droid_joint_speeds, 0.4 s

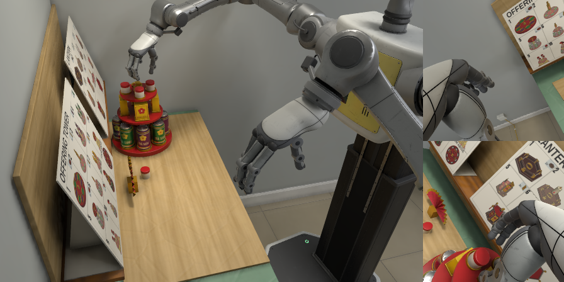R joints 16 99 -25 105 96 -41 -2, 567 -581 340, 2 -4 -100, 95 31 1, 51, tips 13 17 134, 26 84 135, 6 84 135, -11 44 71. L joints 61 62 -27 133 68 -108 68, 572 238 516, 0 0 -100, -100 0 0, 104, tips 9 10 133, 25 -112 135, 7 -113 135, -11 -113 131. Torso joints 817. Base. Camera 907 649 948, -37 -72 -59, -90 43 4

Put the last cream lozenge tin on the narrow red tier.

[-0.56, 0.20, -0.12, 0.62, -1.76, 0.35, 2.29, 0.51, 0.000, 0.000, 0.000, 0.000, 0.000, 0.000, 0.000, 0.000, 0.000, 0.000, 0.000, 0.000, 0.00, 0.00, 0.00, 0.00, 0.00, 0.00, 0.00, 0.00, 0.000, 0.000, 0.000, 0.000, 0.000, 0.000, 0.000, 0.000, 0.000, 0.000, 0.000, 0.000, 0.000, 0.000, 0.000, 0.000]
